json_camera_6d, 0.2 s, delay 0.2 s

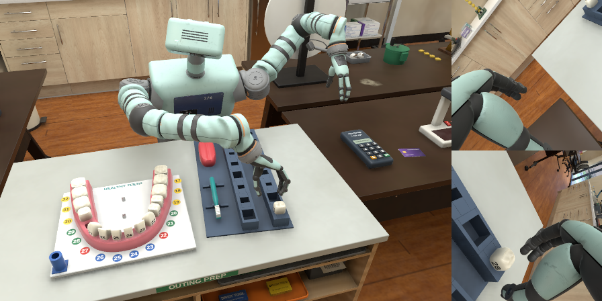R 116 108 931, 5 96 28, 98 -9 15, 43, tips 13 12 104, 18 67 105, 3 67 105. L 361 -195 1158, 0 81 58, -26 -57 78, 81, tips 13 10 103, 18 -89 104, 3 -90 105. Base. Camera 733, 0 -81 -58
{"right": {"position": [0.116, 0.108, 0.931], "rotation": [-0.167, -0.273, 0.947, 0.985, -0.093, 0.147], "gripper": 0.043, "thumb": [0.013, 0.012, 0.104], "index": [0.018, 0.067, 0.105], "middle": [0.003, 0.067, 0.105]}, "left": {"position": [0.361, -0.195, 1.158], "rotation": [-0.965, 0.149, -0.215, -0.261, -0.565, 0.782], "gripper": 0.081, "thumb": [0.013, 0.010, 0.103], "index": [0.018, -0.089, 0.104], "middle": [0.003, -0.090, 0.105]}, "base": [0.000, 0.000, 0.000]}

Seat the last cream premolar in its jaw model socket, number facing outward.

{"right": {"position": [0.148, 0.120, 0.938], "rotation": [-0.143, -0.262, 0.955, 0.989, -0.081, 0.126], "gripper": 0.043, "thumb": [0.013, 0.012, 0.104], "index": [0.018, 0.068, 0.105], "middle": [0.003, 0.068, 0.105]}, "left": {"position": [0.361, -0.195, 1.158], "rotation": [-0.965, 0.148, -0.215, -0.261, -0.566, 0.782], "gripper": 0.081, "thumb": [0.013, 0.010, 0.103], "index": [0.018, -0.089, 0.104], "middle": [0.003, -0.090, 0.105]}, "base": [0.000, 0.000, 0.000]}
